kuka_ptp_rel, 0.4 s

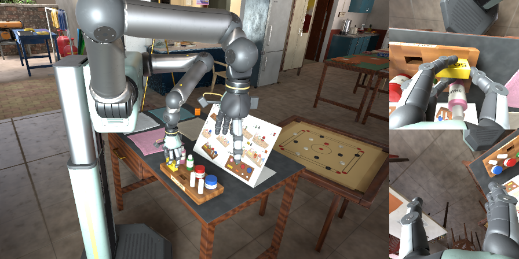R joints -1 138 10 109 -76 47 31, 410 -436 1220, 0 0 -100, 0 100 0, 126, tips 0 -75 145, 23 74 147, 0 74 147, -23 74 147. L joints 97 1 -115 132 -67 -11 158, 262 5 871, 0 0 -100, -51 86 -1, 62, tips 0 38 145, 23 -2 145, 0 -41 147, -23 0 145. Torso joints 751. Base. Camera 230 -1044 1565, 11 89 -45, 99 -11 4

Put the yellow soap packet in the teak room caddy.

L: PTP_REL {A1 -0.97, A2 -0.12, A3 -0.98, A4 -0.69, A5 0.34, A6 -1.11, A7 -0.68}
L: GRIP(47.4)
